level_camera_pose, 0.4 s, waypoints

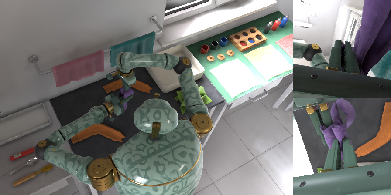R -34 1200 867, 0 100 0, -63 0 77, 7. L -12 1248 845, 78 5 63, -63 1 78, 5. Base. Camera 1451, 5 83 56, 100 -6 0
R492800467500600500437500577007 L497812461578505563437501578005 B500500500

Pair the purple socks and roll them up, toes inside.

R490801468500600499437500577046 L497812461578505563437501578000
